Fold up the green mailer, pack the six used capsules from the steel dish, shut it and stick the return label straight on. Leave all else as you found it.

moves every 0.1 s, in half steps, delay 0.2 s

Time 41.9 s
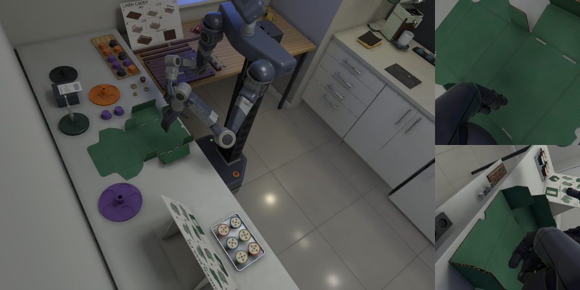C552 R483809548461588474556500417016t517525606i517569608m506543574r490540567l479539560e523804632 L496796507543587523582452531096t515512623i521396625m504394625r488393622l472395602e557778475

L474572531507470486500e484512524
L485544520505482491500
hold
L503498501499498503500
hold
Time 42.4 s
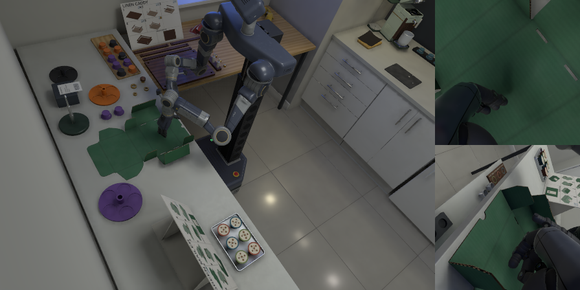C552 R483809548461588474556500417016t517525606i517569608m506543574r490540567l479539560e524804632 L490812514546580538566440545096t515512623i521396625m504394625r488393622l472395602e554779478

hold
hold
hold
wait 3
R501516502t501505500i500495500 L502514499
R501530502 L500528500
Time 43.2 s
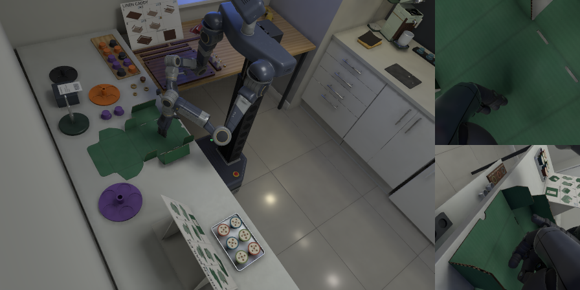C552 R483809548461588474556500417016t517525606i517569608m506543574r490540567l479539560e524804632 L490812514545581538567441546096t515512623i521396625m504394625r488393622l472395602e554779478

R503530501498500501500i501495500e523500508 L501528502
R503526501i500495500e507496521 L503522501
R503518503t500501500i500495500 L503520501
R503508501t500502500i501495500 L505520502
Rt500503500i501495500 L506520504m500496500
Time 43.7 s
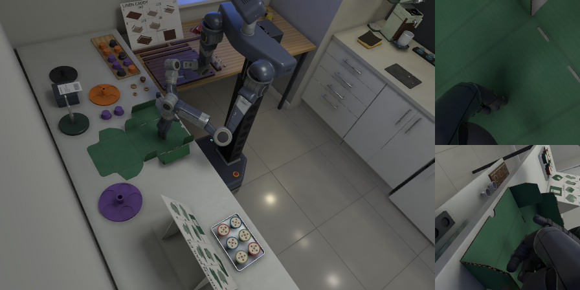C552 R483816548461588473556500417007t518530606i518561608m506543574r490540567l479539560e528804634 L489818514544582537567442546096t515512623i521396625m504397625r488395622l472395602e556781479

Rt500504500i501495500 L506520504m499494500r499497499
Rt500504500i500495500 Li500498499m499493500
R500500500t500503500i500495499 Li500497499m499491500r499495498
Rt500503500i500496499 Li501496498m500489499r500494498
Rt500503500 Li501495498m500488499r500493498
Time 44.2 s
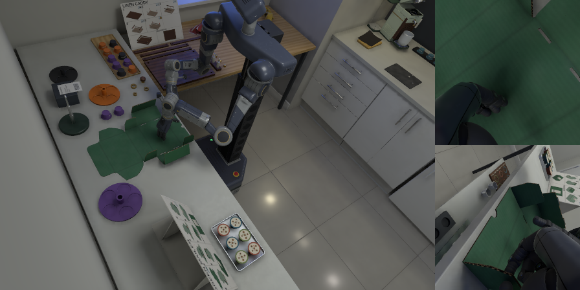C552 R483817548461588473556500417000t517535606i519554608m506543574r490540567l479539560e528804634 L489819513543583535568445548096t515512623i520398625m504400625r487397622l472395602e556782479

R493496494502500499500t500499500i500499500 Li501494498m500487499r500493498
R486494488503500497500t501507495i502492495m500500498r500500498l500500498 L508518503i501494498m500486499
R483494486502500495500t502515490i503485489m500500497r500500497l501500497 Li501494498m500485499r500493498
R478490485503500497500t503521485i504481484m500500497r500500497 Lm500484498r500493499
R471490482505500496500t502520486i502481485m500500497r500500497l501501497 Li501495498m500484498
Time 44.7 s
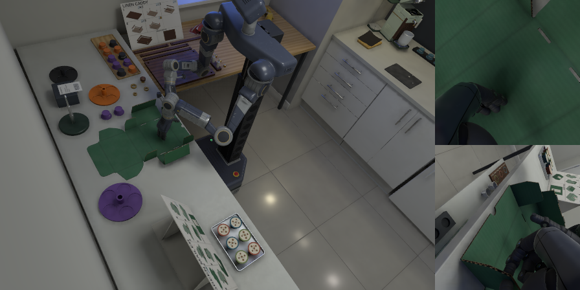C552 R482816546463589474556499417000t518537606i521552607m506543572r490540565l479539558e525805630 L489818514543583535569445548096t515512623i521395625m504398625r488394621l472395602e556782479

R464490476504500494500t503521486i504480485m500500497r500500497 Lm500483498
R460492474502502495500m500500497r500500497l500500498 Li500499500m500483498
R461496471503502497500m500500497r500500497l500500498 Li499501501
R465502474503500497500 Lm499484498
R466510476503500497500t503522485m500500497r500501497l500501498
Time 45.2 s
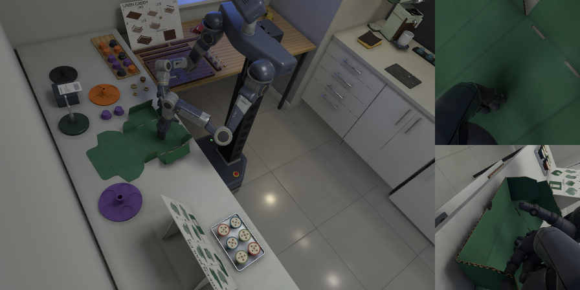C552 R474814541468592478557500418000t518537606i520551607m506543568r490540560l479539554e505799631 L489818514542584535569446548096t515512623i522392623m504395625r488391622l472395602e556782479

R466516477503502497500 Lr500498499
R467522479503502497500 Li500499500m499484498r500499499
R470526480505502496500m500501498r499501498l500501498 Lr500500499
R476528484505500496500
R482528488504500498500 Lm499483497r500502501
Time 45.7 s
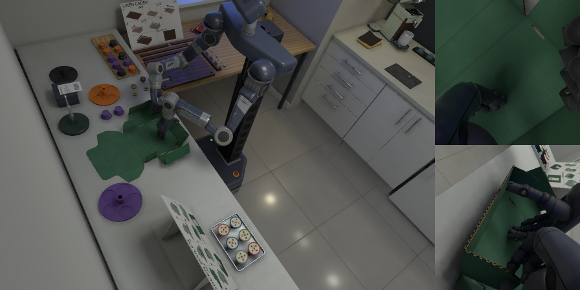C552 R466816535472594480556499417000t517537606i519551607m506544564r490541557l479541552e494794628 L489818514542584535569446548096t515512622i521395624m504395625r487390621l472395602e556782479

R488528492504500498500m500501499r500502499 Lm499482497r500503501
R491524495 Lm499481497
R495522498502500499500
R500516500502500499500 Lm499480496
hold
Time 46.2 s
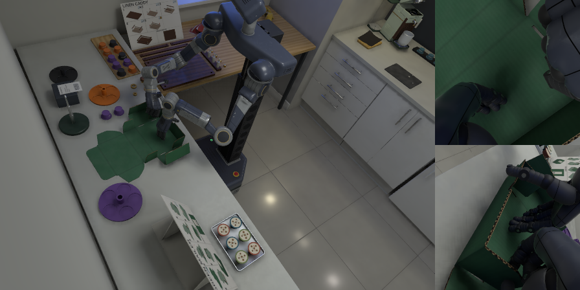C552 R462820532474595482556499417000t516537606i519551608m506545562r490543556l478541551e492793626 L489818513542584535569446548096t515512622i521394624m504396626r488393621l472395602e556782479

R503512503 Lm499479496
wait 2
Lt503484502
Lt505471503
Lt504471501
Lt503479499
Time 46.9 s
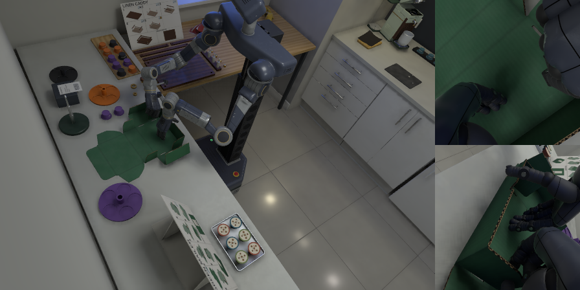C552 R462820532474595482556499417000t516537606i519551608m506545562r490543556l478541551e492793625 L489818513542584535569446548088t518498625i521394624m504395625r488393621l472395602e556782479

Lt504469496
Lt505461492
Lt502462489m499482496
Lt501466491
R508506503t506522484 Lt500469491
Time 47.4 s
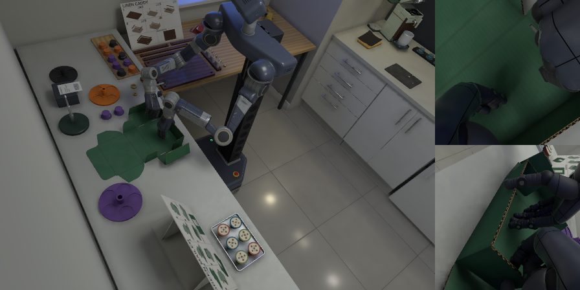C552 R462821532474595482556500417000t516537606i519551608m506546562r490543556l478541551e491793625 L490818514542584534569446547072t523479624i521394624m503391625r488393621l472395602e556782479

Lt499472493
hold
hold
R498504496502492499500t505517489i504485488
R489502490502488499500t502506497i501494497
R487498490501492502500t500499500i500501500
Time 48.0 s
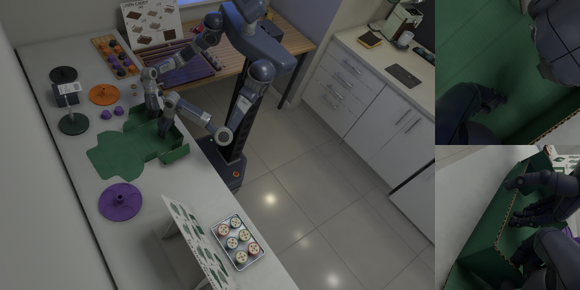C552 R461821532475595482557500418000t516537607i519551609m506546562r490543556l478541551e490792624 L490817515542584534570446547068t522475625i521394624m502390624r488393621l472395602e556782479

R493492494t499498499i500502500
R497492497t499497499i500503500
R497490499500500500500t499496500i499504500
R497464497t500490501i498513499m500499505r500498504l500500503
R490438491t500489501i498515499m500498507l500499503
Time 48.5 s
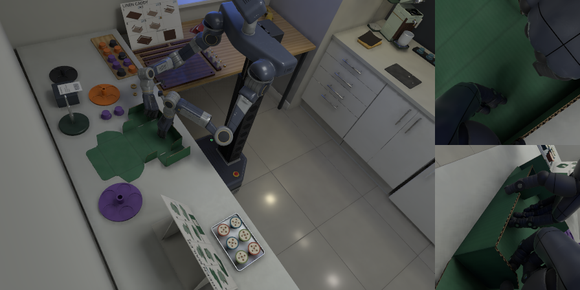C552 R460820531475595481561500421000t516535606i519554609m506545562r490543556l478541551e487790623 L490817515541584534570446548060t522467623i521394624m502389624r488393621l472395602e556782479

R465444474501500497500t501494501i499511499m500498507r500498507l501498506
R435464454503500497500t501499499m500500506r500500504l500499504
R418480442505500496500m500500505r500500502l500500503e440434441
R415492439505500496500t500500499r500500502l500500502
R415510439503500497500
